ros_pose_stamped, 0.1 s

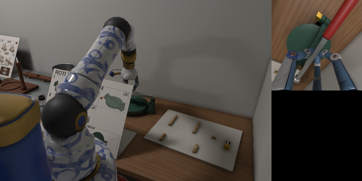R 679 -62 101, 14 1 -99, 97 -21 13, 7, tips 0 -18 146, 4 6 145, -6 6 143. Base. Camera -388 -242 640, 89 12 -44, 14 -99 1
pose: {position: {x: 0.6793, y: -0.0625, z: 0.1008}, orientation: {x: 0.775, y: 0.628, z: 0.058, w: 0.038}}
gripper: {position: 0.0065}
thumb: {thumb_x: 0.0000, thumb_y: -0.0178, thumb_z: 0.1460}
index: {index_x: 0.0040, index_y: 0.0061, index_z: 0.1445}
middle: {middle_x: -0.0062, middle_y: 0.0061, middle_z: 0.1430}
base: {forward: 0.0000, left: 0.0000, turn_left: 0.000}

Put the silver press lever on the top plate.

pose: {position: {x: 0.6751, y: -0.0627, z: 0.0971}, orientation: {x: 0.775, y: 0.629, z: 0.054, w: 0.040}}
gripper: {position: 0.0160}
thumb: {thumb_x: 0.0000, thumb_y: 0.0070, thumb_z: 0.1321}
index: {index_x: -0.0206, index_y: -0.0113, index_z: 0.1216}
middle: {middle_x: 0.0155, middle_y: -0.0092, middle_z: 0.1245}
